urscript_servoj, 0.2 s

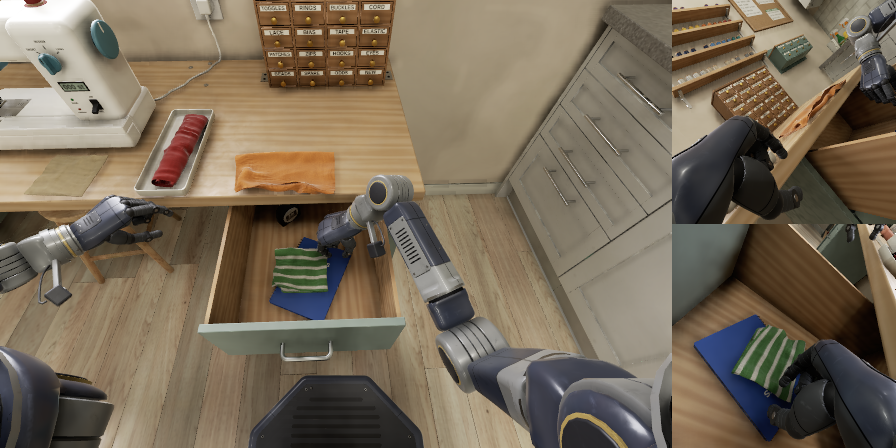R joints 0 28 -23 77 40 -87 -62, 458 -1 109, 0 -8 -100, 3 100 -8, 13, tips 15 27 124, 15 67 125, 7 43 74, -10 40 66, -22 39 60. L joints 88 84 -126 76 14 56 51, 461 368 233, 48 -46 -75, -51 56 -66, 23, tips 15 -20 124, 15 -73 125, 7 -44 74, -10 -40 66, -21 -39 59. Torso joints 427. Base. Head 0 55. Camera 105 2 744, 57 0 -82, 0 -100 0
servoj([-0.0002, 0.4860, -0.4087, 1.3430, 0.7001, -1.5241, -1.0854]) # right
rq_move(220) # right
set_thumb([0.015, 0.027, 0.124]) # right
set_index([0.015, 0.067, 0.125]) # right
set_middle([0.007, 0.043, 0.074]) # right
set_ring([-0.010, 0.040, 0.066]) # right
set_little([-0.022, 0.039, 0.060]) # right
servoj([1.5345, 1.4665, -2.2039, 1.3288, 0.2458, 0.9821, 0.8977]) # left
rq_move(193) # left
set_thumb([0.015, -0.020, 0.124]) # left
set_index([0.015, -0.073, 0.125]) # left
set_middle([0.007, -0.044, 0.074]) # left
set_ring([-0.010, -0.040, 0.066]) # left
set_little([-0.021, -0.039, 0.059]) # left
set_torso([0.427])
set_base([0.000, 0.000, 0.0000])
set_head([0.0007, 0.9609])

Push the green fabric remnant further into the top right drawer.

set_middle([0.006, 0.043, 0.074]) # right
set_ring([-0.010, 0.040, 0.065]) # right
set_little([-0.021, 0.039, 0.059]) # right
servoj([1.4633, 1.5514, -2.2197, 1.3462, 0.2090, 0.9597, 0.9445]) # left
rq_move(190) # left
set_index([0.015, -0.075, 0.125]) # left
set_middle([0.007, -0.044, 0.073]) # left
set_little([-0.022, -0.039, 0.058]) # left
